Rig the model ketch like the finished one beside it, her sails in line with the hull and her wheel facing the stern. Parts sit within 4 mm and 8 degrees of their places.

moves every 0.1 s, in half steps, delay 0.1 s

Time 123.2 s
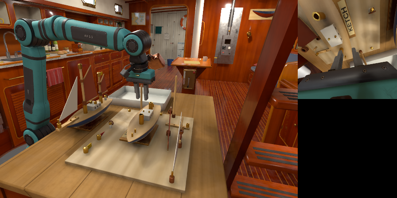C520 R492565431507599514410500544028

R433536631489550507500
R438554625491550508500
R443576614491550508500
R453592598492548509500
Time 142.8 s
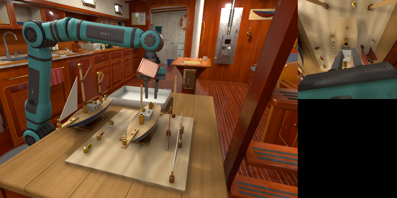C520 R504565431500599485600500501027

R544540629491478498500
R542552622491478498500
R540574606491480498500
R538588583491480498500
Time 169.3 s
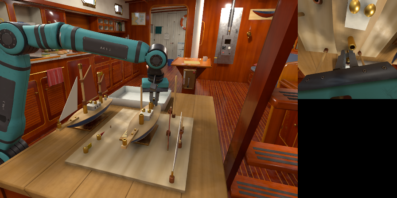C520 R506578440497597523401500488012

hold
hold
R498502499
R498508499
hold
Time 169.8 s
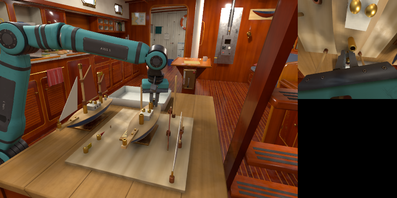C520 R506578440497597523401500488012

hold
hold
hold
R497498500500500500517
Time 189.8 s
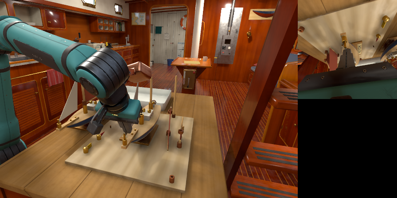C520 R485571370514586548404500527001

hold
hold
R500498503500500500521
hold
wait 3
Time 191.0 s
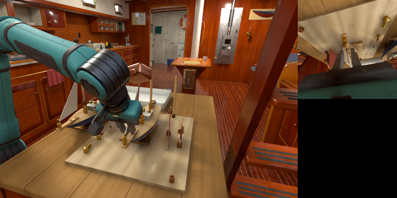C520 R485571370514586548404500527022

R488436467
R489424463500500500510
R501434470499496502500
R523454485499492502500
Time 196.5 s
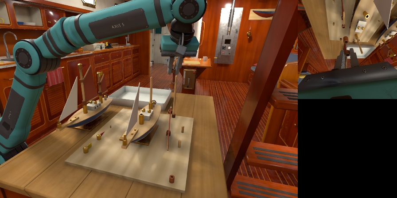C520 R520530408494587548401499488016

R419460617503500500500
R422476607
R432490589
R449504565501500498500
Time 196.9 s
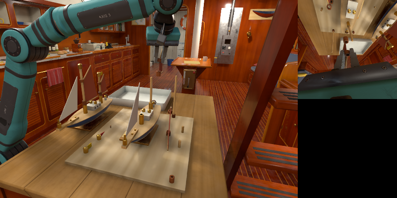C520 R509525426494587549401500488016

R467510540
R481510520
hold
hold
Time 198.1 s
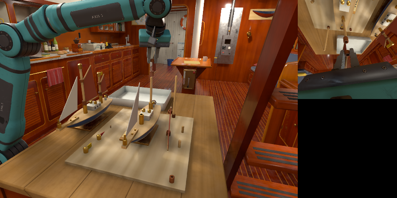C520 R503526433494587549401500488016

R497498500
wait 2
R497502500
R497508500
R497512500
R497518500
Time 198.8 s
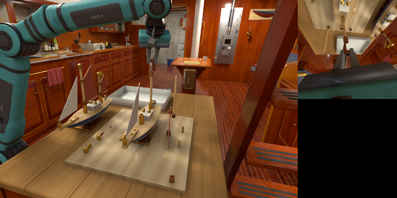C520 R503527433494587549401500488016

R497534500
R497554500
R497574500
R497586500
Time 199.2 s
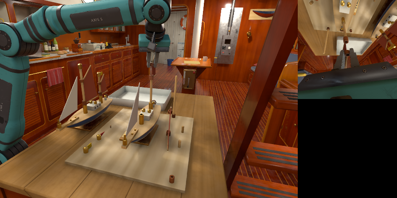C520 R503532433494587549401500488016

R497590500
R498590499
R498580499
R498568499
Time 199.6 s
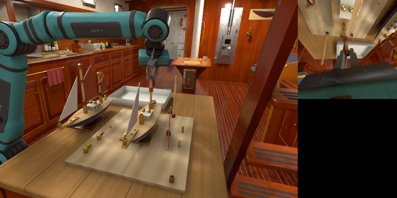C520 R503546433494587549401500488016

R497550500
R497534500
R497518500
hold
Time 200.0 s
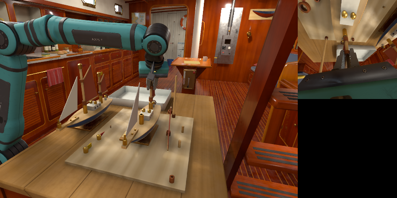C520 R503556433494587549401500488016

hold
hold
R497500500500500500516
hold
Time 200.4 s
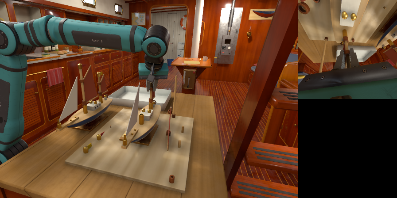C520 R503557433494587549401500488016

hold
hold
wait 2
R500480490
R501462480
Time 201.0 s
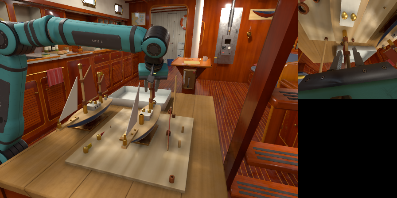C520 R503557433494587549401500488032

R503444468
R498438462500500500497
R480448452498500499500
R456466443496502499500
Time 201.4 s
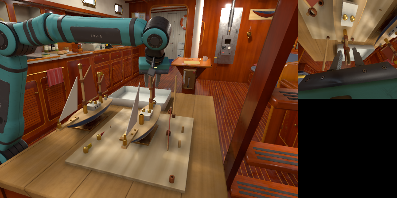C520 R503549428495587549401500488029

R428488427490508500500
R407504418483512499500
R395514411478516498500
R389522408476518498500
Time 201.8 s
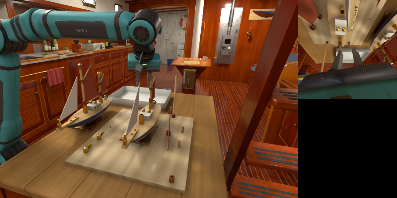C520 R493547417497589545400500492029

R387528407474518500500
R388532410476518501500
R389538411475518502500
R391546413475518502500
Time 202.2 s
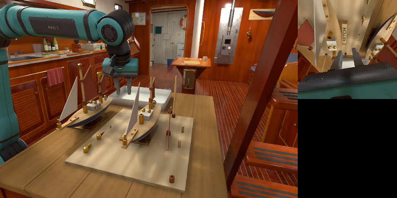C520 R476552403501594534400500502029

R394556415475520502500
R397566418475520502500
R403580426475518502500
R414594432473518504500
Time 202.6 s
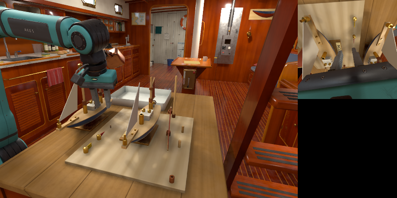C520 R459561390503598521401500513029

R429606444475518505500
R444614454475518505500
R461608468481516505500
R474596481482512503500
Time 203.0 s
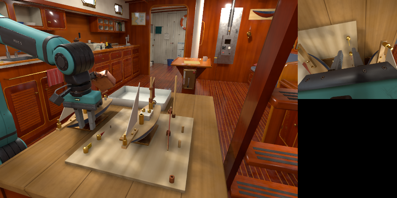C520 R448578381502600508403500522029

R485572490487510503500
R493550496490506502500
R496528499
hold
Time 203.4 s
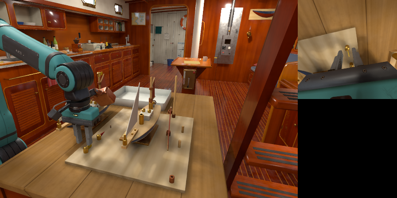C520 R446589379500600501404500527029

hold
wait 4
R502496501
hold
hold
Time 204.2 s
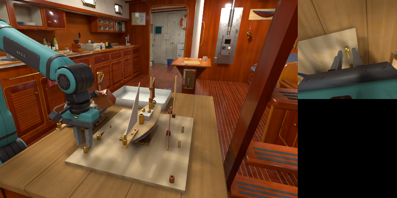C520 R446590379500600500404500528029

R499498502
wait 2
R499516502
R499530502
R499540502
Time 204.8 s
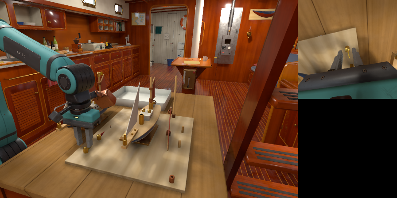C520 R446591379500600500404500528029

R499536502
R497524500
hold
hold
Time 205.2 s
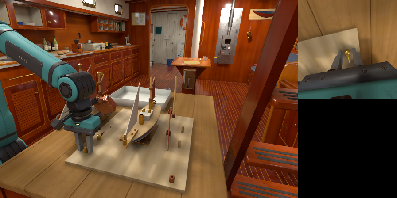C520 R446597379500600500404500528029

hold
R499498502498502499483
hold
hold
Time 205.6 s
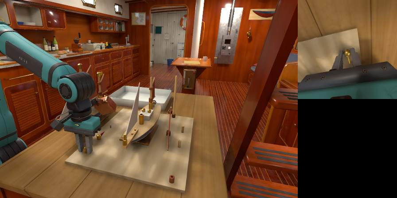C520 R446597379500600500404500528016

R499498502500500500500
hold
R499498502500500500494
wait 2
R499480502
R499458502
R500424503
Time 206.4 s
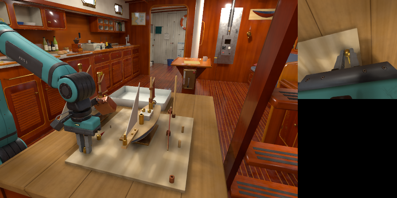C520 R446597379500600500404500528016

R502398504
R508378512
R516366518
R527364530499500502500
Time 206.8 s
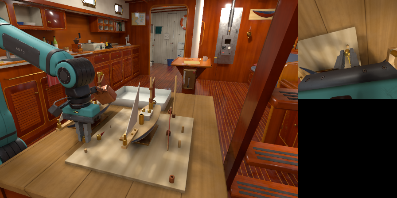C520 R447584379500600500404500528016

R538368539
R552376553
R563386562
R574398574
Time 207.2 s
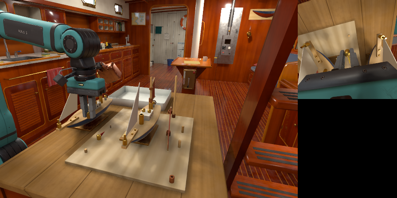C520 R452563384500600499404500528016

R580412582498500499500
R588426588
R593436592497500500500
R596446594
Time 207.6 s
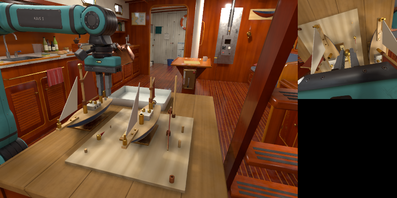C520 R464549396500600498404500528016

R599454597
R600462598
R600468598
R600474598
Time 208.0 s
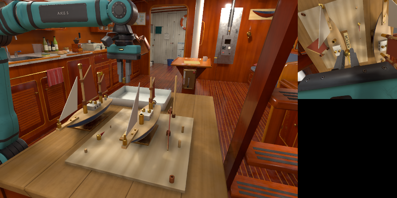C520 R480541411499600497404500528016

R597480596
R588490585500500500500
R574498571
R552506550
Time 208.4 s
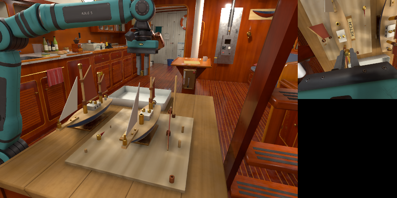C520 R496538425499600497404500528016

R533510532
hold
R505504507
hold
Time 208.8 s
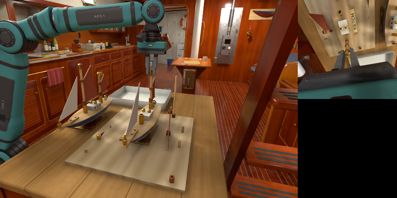C520 R503539432499600497404500528016

hold
hold
R498498499
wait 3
R498496496
hold
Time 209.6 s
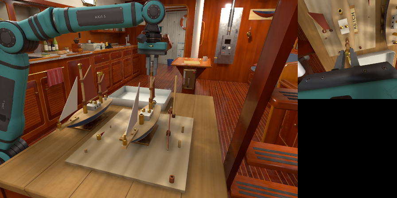C520 R503540432499600497404500528016

hold
hold
hold
R496500499
R494504501
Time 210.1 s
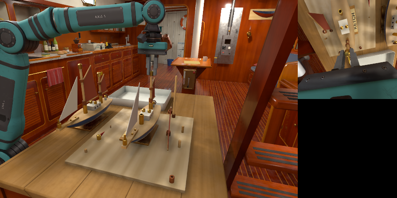C520 R503540432499600497404500528016

R494508501
R497510500
R497514500
R498520499498500499500
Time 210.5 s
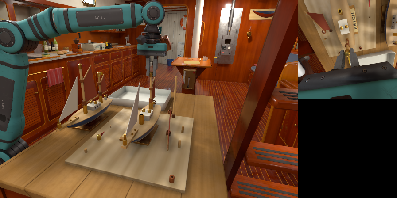C520 R503541432499600497404500528016

R496522499
R496520499498498499500
R497512500498498499500
hold
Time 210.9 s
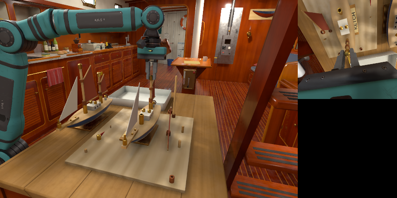C520 R503545432499600496404500528016

R498500499
hold
hold
R498500499500500500514
hold
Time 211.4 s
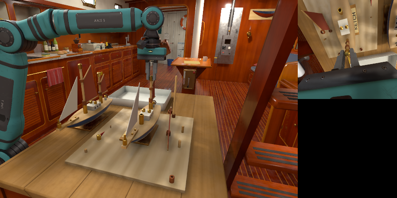C520 R503545432500600496404501528016

hold
hold
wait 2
R497480500
R497462500
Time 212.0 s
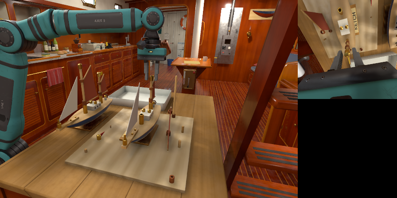C520 R503546432499600496404501528030

R500446503500502500500
R506442508500502500496
R528456520501506498500
R550476536503510500500
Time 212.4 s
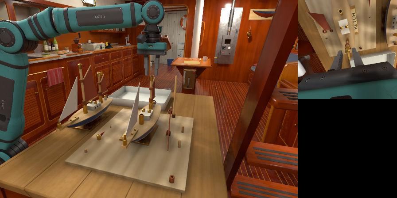C520 R503539432499600496404501528026

R578498554503514500500
R594508565503518500500
R602512568504518498500
R599512566504518498500
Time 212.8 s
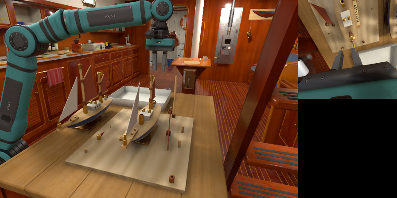C520 R513537439499600497406500534026

R587512558504516498500
R573514547503514500500
R550518534
R530518520501506498500
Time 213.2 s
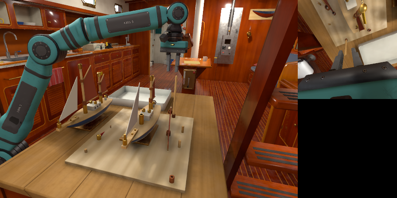C520 R528539449500600499410500543026

R514514509
hold
R498500499
hold
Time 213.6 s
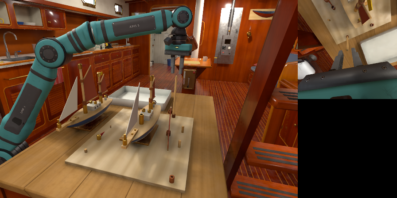C520 R532542452500600500411500545026

hold
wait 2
R497518497
R497542497
R497566497
